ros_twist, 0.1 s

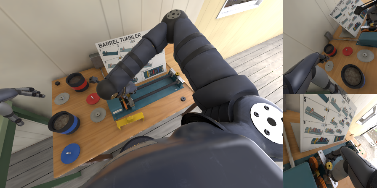R 403 -79 921, 0 0 -100, 59 -81 0, 19, tips 10 28 124, 25 60 125, 6 64 125, -10 43 56, -22 42 51. L 430 301 1041, 0 0 -100, -87 50 0, 96, tips 15 12 123, 21 -106 124, 4 -106 125, -13 -107 122, -28 -104 102. Base. Camera 112 -29 1386, 47 -22 -85, -43 -90 0

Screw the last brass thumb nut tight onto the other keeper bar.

right_twist: {linear: {x: 0.000, y: 0.000, z: 0.000}, angular: {x: 0.00, y: 0.00, z: 0.03}}
right_gripper: {position: 0.022}
right_thumb: {thumb_x: -0.002, thumb_y: -0.014, thumb_z: 0.000}
right_index: {index_x: 0.000, index_y: 0.013, index_z: 0.001}
right_middle: {middle_x: -0.005, middle_y: 0.020, middle_z: 0.003}
right_ring: {ring_x: 0.000, ring_y: 0.000, ring_z: 0.000}
right_little: {little_x: 0.000, little_y: 0.000, little_z: 0.000}
left_twist: {linear: {x: 0.000, y: 0.000, z: 0.000}, angular: {x: 0.00, y: 0.00, z: 0.00}}
left_gripper: {position: 0.096}
left_thumb: {thumb_x: 0.000, thumb_y: 0.000, thumb_z: 0.000}
left_index: {index_x: 0.000, index_y: 0.000, index_z: 0.000}
left_middle: {middle_x: 0.000, middle_y: 0.000, middle_z: 0.000}
left_ring: {ring_x: 0.000, ring_y: 0.000, ring_z: 0.000}
left_little: {little_x: 0.000, little_y: 0.000, little_z: 0.000}
cmd_vel: {linear: {x: 0.000, y: 0.000}, angular: {z: 0.00}}
